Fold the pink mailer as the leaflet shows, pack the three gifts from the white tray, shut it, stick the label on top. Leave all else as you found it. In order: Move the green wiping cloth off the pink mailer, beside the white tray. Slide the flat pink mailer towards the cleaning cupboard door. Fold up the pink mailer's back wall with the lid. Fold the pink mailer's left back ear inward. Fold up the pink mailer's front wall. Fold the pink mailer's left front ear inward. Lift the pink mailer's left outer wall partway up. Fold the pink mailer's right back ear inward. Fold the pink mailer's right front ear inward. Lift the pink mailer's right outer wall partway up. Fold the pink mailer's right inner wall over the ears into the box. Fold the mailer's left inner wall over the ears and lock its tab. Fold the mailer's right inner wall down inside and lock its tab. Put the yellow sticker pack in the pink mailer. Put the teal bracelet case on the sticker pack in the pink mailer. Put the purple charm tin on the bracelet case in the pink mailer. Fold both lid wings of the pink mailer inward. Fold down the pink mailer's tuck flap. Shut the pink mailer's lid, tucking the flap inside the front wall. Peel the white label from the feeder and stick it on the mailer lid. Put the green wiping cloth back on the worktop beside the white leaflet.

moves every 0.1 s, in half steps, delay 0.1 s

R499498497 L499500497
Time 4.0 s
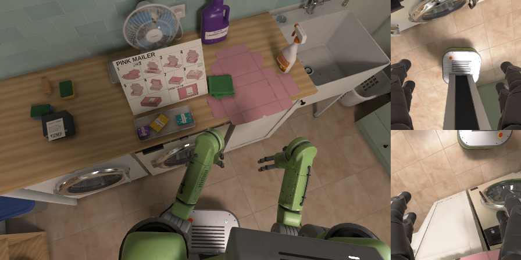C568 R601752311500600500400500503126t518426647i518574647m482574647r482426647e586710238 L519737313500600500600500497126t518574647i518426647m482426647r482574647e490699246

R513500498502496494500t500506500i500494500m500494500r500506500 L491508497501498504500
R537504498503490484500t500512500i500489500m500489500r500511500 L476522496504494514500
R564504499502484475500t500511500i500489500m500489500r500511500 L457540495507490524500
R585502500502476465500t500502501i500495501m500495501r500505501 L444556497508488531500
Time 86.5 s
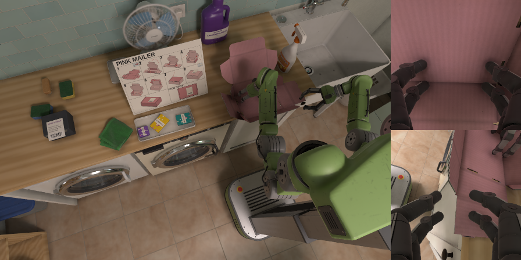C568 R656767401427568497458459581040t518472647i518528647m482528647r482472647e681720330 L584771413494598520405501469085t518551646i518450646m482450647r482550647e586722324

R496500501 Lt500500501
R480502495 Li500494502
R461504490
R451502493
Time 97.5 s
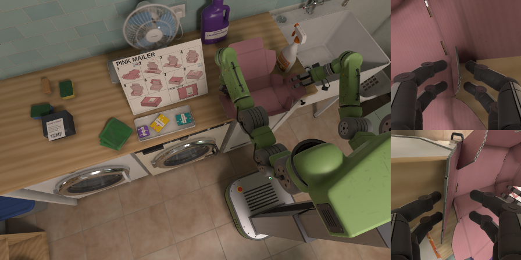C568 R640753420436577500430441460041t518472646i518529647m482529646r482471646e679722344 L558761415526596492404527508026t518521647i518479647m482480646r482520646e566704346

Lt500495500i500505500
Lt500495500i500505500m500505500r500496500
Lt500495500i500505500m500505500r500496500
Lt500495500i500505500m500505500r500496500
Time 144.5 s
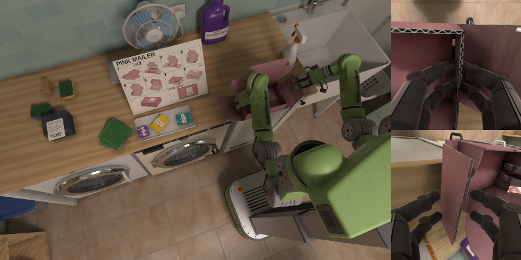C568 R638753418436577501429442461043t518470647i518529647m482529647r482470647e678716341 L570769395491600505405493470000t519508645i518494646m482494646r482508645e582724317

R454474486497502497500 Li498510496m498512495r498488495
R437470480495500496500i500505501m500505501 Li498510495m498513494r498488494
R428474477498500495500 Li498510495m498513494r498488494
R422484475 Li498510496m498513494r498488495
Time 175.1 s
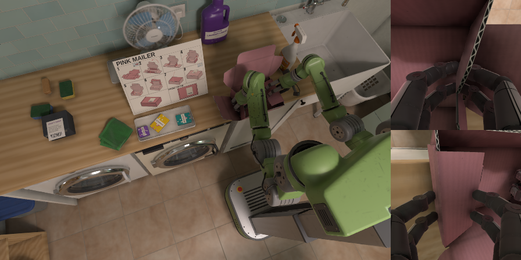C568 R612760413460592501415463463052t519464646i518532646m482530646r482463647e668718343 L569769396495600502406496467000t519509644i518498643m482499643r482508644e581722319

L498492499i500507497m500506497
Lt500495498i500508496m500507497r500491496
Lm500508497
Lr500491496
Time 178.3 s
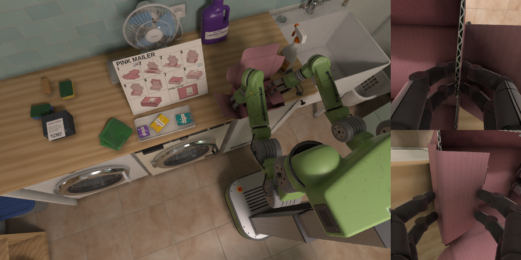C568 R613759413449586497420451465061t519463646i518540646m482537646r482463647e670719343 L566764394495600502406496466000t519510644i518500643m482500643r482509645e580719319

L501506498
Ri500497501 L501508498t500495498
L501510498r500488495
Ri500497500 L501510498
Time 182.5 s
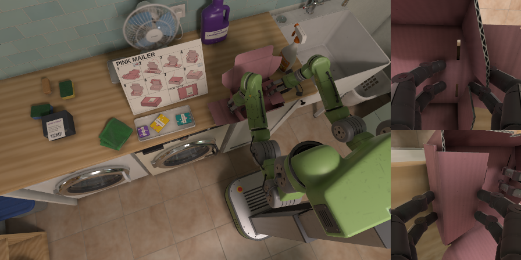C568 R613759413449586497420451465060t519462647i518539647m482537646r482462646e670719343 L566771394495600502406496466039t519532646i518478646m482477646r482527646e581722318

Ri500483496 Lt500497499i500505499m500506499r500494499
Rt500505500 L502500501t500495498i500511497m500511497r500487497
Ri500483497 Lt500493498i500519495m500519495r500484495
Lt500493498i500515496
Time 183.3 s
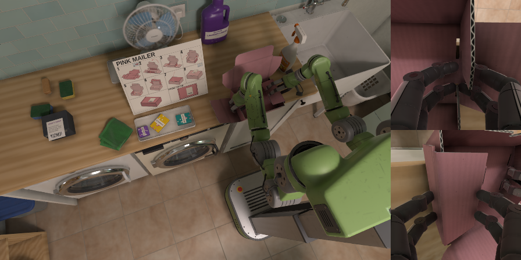C568 R613759413449586497420451465060t518462647i518538647m482537646r482462646e670719343 L566771394495600502406496466007t519518644i518496642m482494643r482511644e581722318

Lt500501501m500498502
Rt500506499i500482496 Lt500501501i500497502
Lm500498502
Rt500507499r500505500
Li500499501r500500501
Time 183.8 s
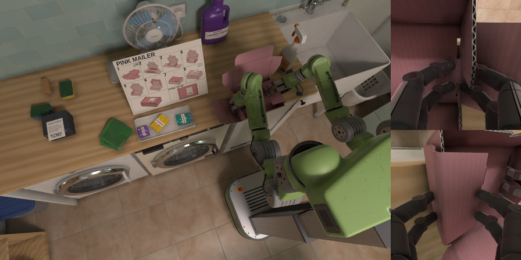C568 R613759413449586497420451465060t518462646i518538647m482537646r482462647e670719343 L566771394495600502406496466012t519519646i518491645m482491646r482514645e581722318

Ri500481496
L500496500
L500490500
L500484500
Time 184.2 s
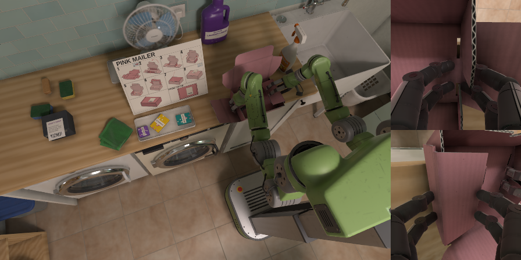C568 R613759413449586497420451465060t518462646i518538647m482537646r482462647e670719343 L566770395495600502406496466013t519520646i518490646m482491646r482514647e581722318

L500484500
Rt500507500i500481497r500506500 L500482500
L500482500t500502500i500488500m500487500r500507500
Rt501508500 L500488500
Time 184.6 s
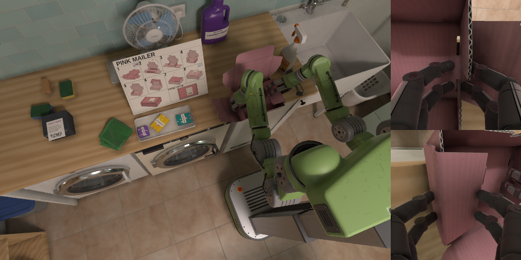C568 R613759413449586497420451465059t518462647i518538647m482537646r482462647e670719343 L566767395495600502406496466014t519520646i518490646m482490646r482515647e581721319

hold
Ri500480496 L499496497
Rt500508499
Rr500506499
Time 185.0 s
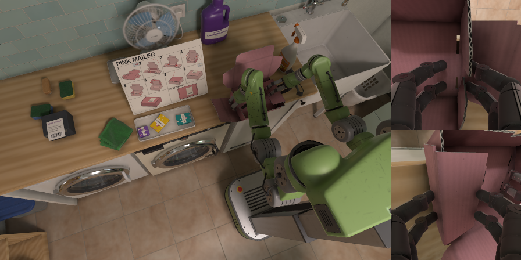C568 R613759413449586497420451465059t519463647i518538647m482537646r482463647e670719343 L566766395495600502406496466028t519522646i518479646m482478646r482522647e580720319

hold
Lt500495499i500517498m500517498r500488498
Ri500480495 Lt500491498i500522496m500523496r500482496
Rt500508498 Lt500488497i500523494m500524494r500480494
hold
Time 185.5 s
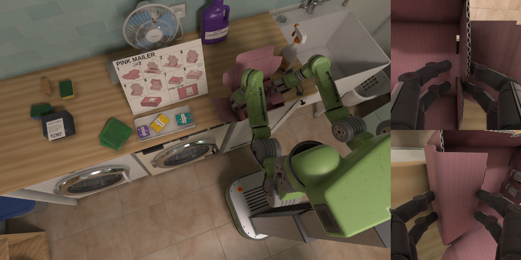C568 R613759413449586497420451465059t519463647i518538647m482537646r482463647e670719343 L566766395495600502406496466012t519518645i518491645m482490645r482514646e580720319

Ri500480495 L499498497m500511495r500489495
hold
Ri500480495 L499498497
Rt500508499 L499498497
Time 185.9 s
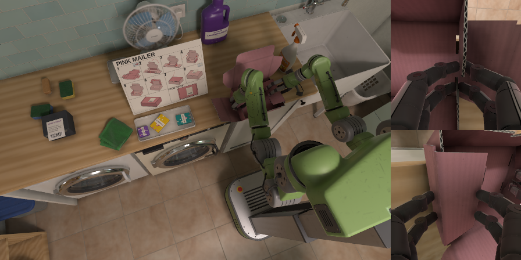C568 R613759413449586497420451465059t518463646i518537647m482537646r482463647e670719343 L566766395495600502406496466000t519514645i518499643m482496644r482510645e580720319

hold
L499498497
Ri500479495 L497498497
hold
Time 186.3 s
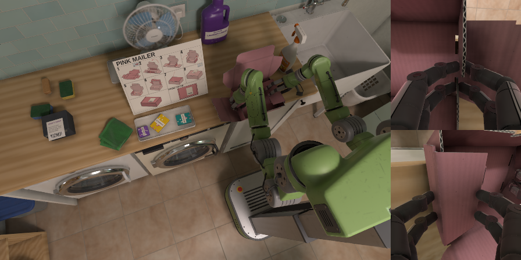C568 R613759413449586497420451465059t518462646i518537647m482537646r482463647e670719343 L565765395495600502406496466000t519514645i518499643m482496644r482510645e580720319

L498498499
L498498499i500505498
Rt500509499
Lr500488495
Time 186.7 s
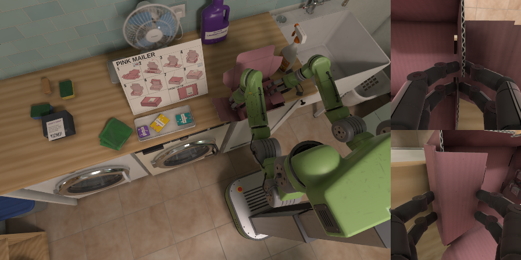C568 R613759413449586497420451465059t518463646i518537647m482537646r482463647e670719343 L565765395495600502406496466000t519514645i518499643m482496644r482510645e580720319

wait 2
L501504498
L501508498
Rt500509500 L501510498
L501510498
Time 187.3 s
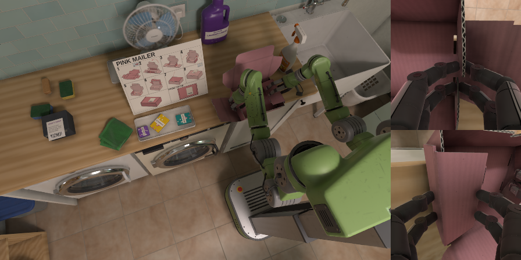C568 R613760413449586497420451465059t518463646i518538647m482537646r482463647e670719343 L565766395495600502406496466000t519514645i518499643m482496644r482510645e580720319

R501500498499498502500 L501510498
R501500498 L501514498
Rt500509499
Ri500479495 Lm500509496r500489496
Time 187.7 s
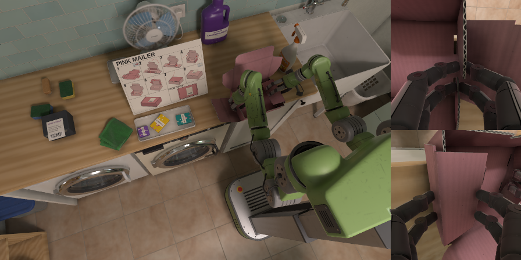C568 R613759413449586497420451465058t518463647i518537647m482537646r482463647e670719343 L565767395495600503406496466000t519514645i518499643m482496644r482510645e580721319

hold
hold
Rt500509498 L501514496i500504498r500490496
Ri500480495 L501518496t500497499i500504499m500508497r500491497
L503520497i500503499m500507497
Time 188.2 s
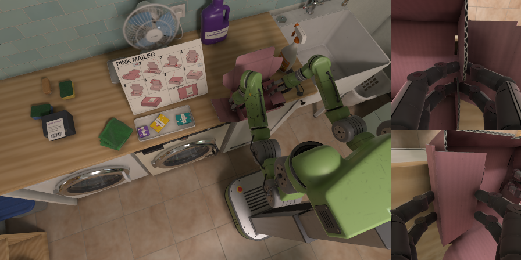C568 R613760413449586497420451465057t518463647i518536647m482537646r482463646e670719343 L565768395495600503406496466000t518514645i518499643m482496644r482510645e580721319

L503518499
Ri500483495r500507499 L503516497
Rt500508499 L501514496i500503499m500507498
Ri500485496 L501512496
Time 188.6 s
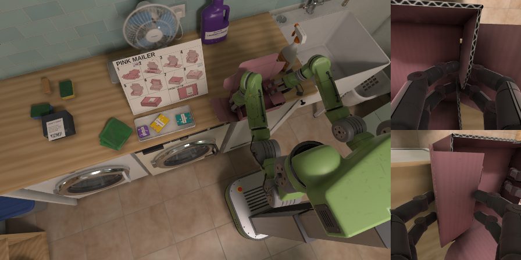C568 R613760413449586497420451466053t518464646i518533646m482537646r482463646e670719343 L566770395495600503406496466000t518514645i518499643m482496644r482510645e580722318

Ri500486497r500507500
Rt500507499i500487497
Ri500488497 Lt500498499m500507497
Rt500504500i500493499m500497500r500503500
R495498496500498500500i500494500m500495500r500506500
R491500495501498498500t500509499i500489499m500489499r500512499 Lr500491497
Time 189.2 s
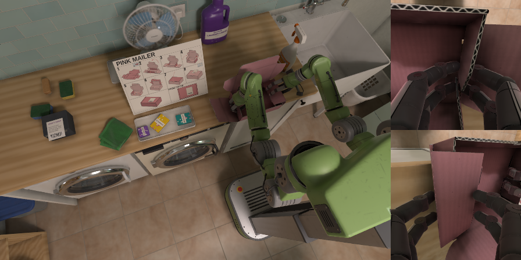C568 R613760413449586497420451466053t518464646i518533646m482537646r482463646e670719343 L566771395495600503406496466000t518514645i518499643m482496644r482510645e580722318

R491500495501498496500t500513498i500482496m500484497r500519497
R491500495504498495500i500480495 Li500502499
R491500495504498495500t500507498i500485496m500496499r500511498 Lr500491496
R492502493501500496500t500504499i500489497m500502500r500507499
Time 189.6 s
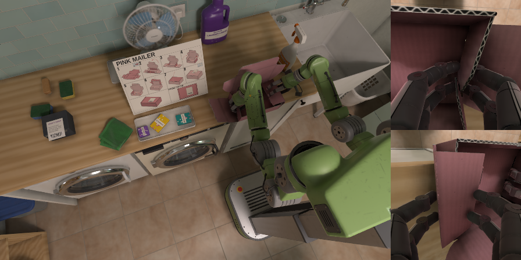C568 R612760413452588498418454464051t518467646i518534647m482525645r482466646e670719343 L566771395495600502406496466000t518514645i518499643m482496644r482510645e580722318

R492500493501500496500t500502500i500492498m500505501r500504500
R493500495t500501500i500494498m500507501r500503500
Rt500501500i500495499m500506501r500502500
R497498497500498500500t500501500i500496499m500505501r500502500
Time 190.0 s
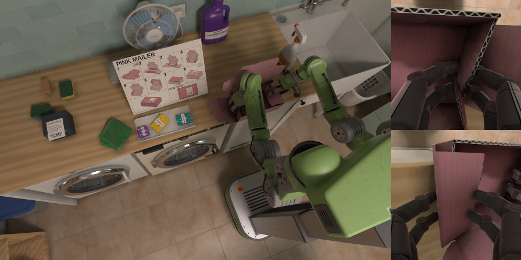C568 R611761412455589499417458464052t518466646i518533647m482529646r482465646e669719342 L565771395495600502406496466000t518515645i518498643m482496644r482511645e580722318

Rt500501500i500497500r500501500
Rt500502500i500495499m500501500r500503500
Rt500504499i500491498m500496499r500507499
Rt500506499i500488498m500494499r500509499
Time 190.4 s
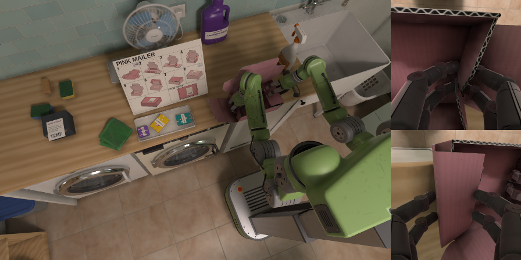C568 R611761412455589499417458464053t518465647i518534647m482533646r482463646e669719343 L565771395495600502406496466000t518515645i518498643m482496644r482511645e580722318

hold
Rt500505499i500490498m500498500r500508499
Rt500503499i500493498m500502500r500506499
Rt500502500i500495499m500504501r500504500
Rt500501500i500496499m500505501r500502500 L501504498503500499500
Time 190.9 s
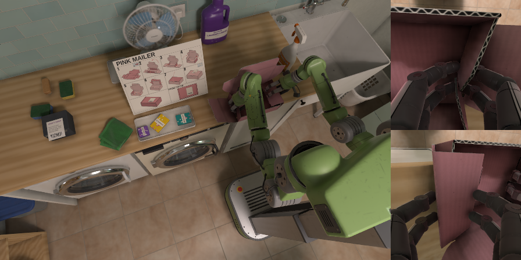C568 R611761412455589499417458464051t518465646i518533647m482528645r482464646e669719343 L565771395495600502406496466000t518515645i518498643m482496644r482511645e580722318

L501504496508500501500m499507497
Rt500503500i500493499m500500499r500505500 L504504495515500505500m499507497r499491496
Rt500506499i500490498m500496499r500509499 L504502495523500508500i499503499m499507497r499491496
Rt500507499i500487497m500493499r500511499 L503502492529500508500i499503499m499507497r499490496
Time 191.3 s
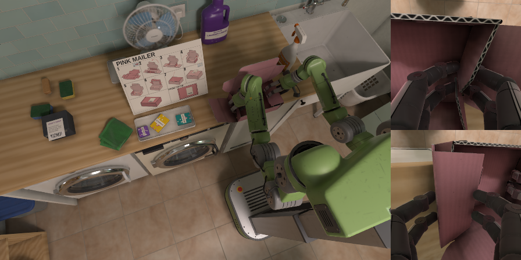C568 R611761412455589499417458464052t518465646i518533647m482532646r482463646e669719343 L565771395493599508406496466000t518515645i518498643m482496644r482511645e581725315

Ri500489497m500495499r500510499 L503502492529500508500m499507497r499490496
Rt500505499i500491498m500499500r500507499 L503502492526500509500i499502499m499507497r499490496
Rt500502500i500493499m500503501r500504500 L504504495521500507500i499502499m499507497r499490496
Rt500501500i500495499m500505501r500503500 L503506497516502503500i499503499m499507497r499490496
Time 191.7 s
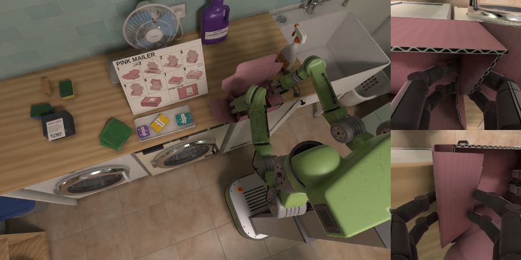C568 R611761412455589499417458464051t518466646i518533647m482527645r482464646e669719343 L565771394486595528407497465000t518514644i518498643m482496645r482511645e583731303

Ri500496499m500506501r500502500 L503510497i499503499m499507497r499489496
R498500499t500501500i500497499r500502500 L503516497502500501500
Rt500502500i500494499m500501500r500504500 L503522499
Rt500506499i500490498m500495499r500509499 L503526499
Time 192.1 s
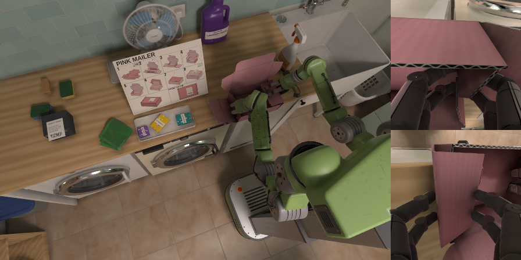C568 R611761412455589499417458464053t518464647i518533647m482532646r482463647e669719343 L565771394484593534406497465000t518514644i518498643m482496645r482511646e584732299

Rt500509499i500486497m500491498r500513498 Li500504498r500491496
hold
Rt500506499i500489498m500498500r500510499
Rt500503500i500492499m500504501r500506500
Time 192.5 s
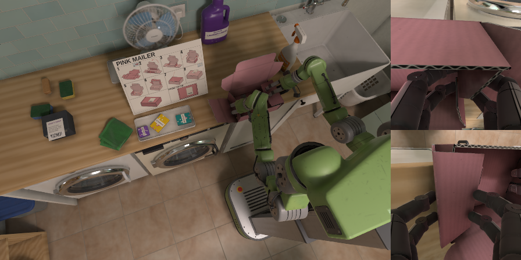C568 R611761412455589499417458464051t518466647i518533647m482526645r482465646e669719343 L565771394484593534407496465000t518514643i518499643m482496645r482511646e584732299

Rt500502500i500495499m500503501r500503500
R492498497t500501500i500499500m500499500r500501500
R491498497t500500499i500501500m500498499r500500499
R492500497499498502500t500501500r500501500
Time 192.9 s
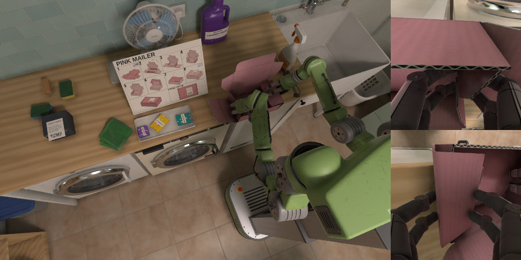C568 R611760411455589499417458464053t518465647i518534647m482528646r482463647e669719343 L565771394484593534406496465000t518514643i518499643m482496645r482511646e584732299

R494502498
R494502498499500502500t500502500i500496499m500500501r500503500
R493502495t500507499i500489498m500494500r500510499
Rt500512498i500482496m500487498r500517497
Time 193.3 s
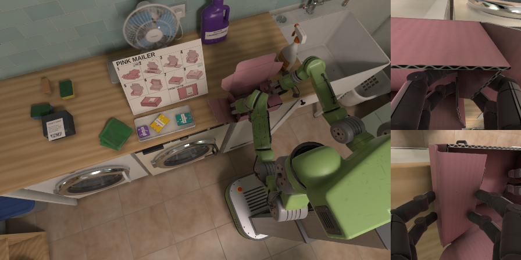C568 R609760411454589499417457463057t518464647i518536647m482526645r482462646e669719343 L565771394484593534406496465000t518514643i518499643m482496645r482511646e584732299

Rt500507499i500491499m500493499r500510499
Rt500504499i500500501m500499500r500506499
Rt500502500i500505501m500503501r500503500
Rt500501500i500503501m500502501r500502500
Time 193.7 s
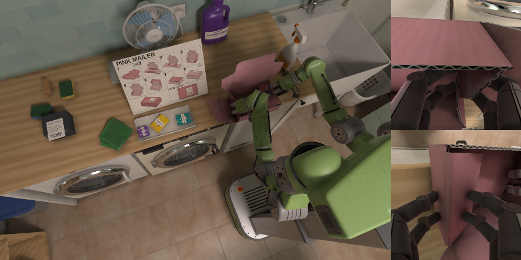C568 R610761410454589499417457463041t518468646i518525646m482518644r482468646e669719342 L566771394483593534406496465000t518514643i518499643m482496645r482511646e584732299

R494500498501502496500t500501500i500498499m500499500r500501500
R494502498503502491500t500501500r500501500
R492504497505504485500t500500499i500499499m500500499r500500499
R492506497507504481500
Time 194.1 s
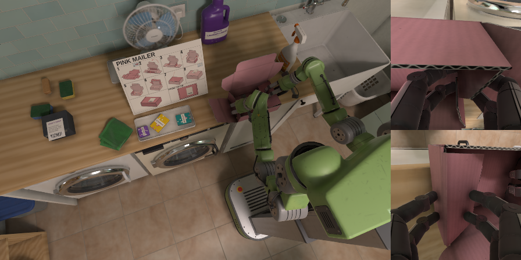C568 R609761410457590500416460464044t518466646i518527646m482519645r482466646e668719342 L565771394483593534406496465000t518514643i518499643m482496645r482511646e584732299

R494510498507506479500
R494512498510506478500t500502501i500499501m500501502r500504501
R496510499509504480500t500507500i500492499m500494500r500510499
R497508501508502484500t500511498i500485497m500488497r500516498
